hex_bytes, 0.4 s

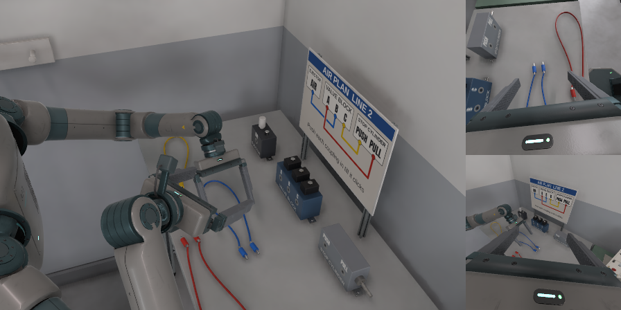R -23 637 664, 48 45 75, 81 9 -57, 128. L 3 992 954, 27 82 -51, -88 0 -47, 128. Base. Camera 1118, 1 64 77, 100 -1 0

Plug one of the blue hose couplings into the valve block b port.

8008008008008008000007FA8099397F57FE80D441800800800
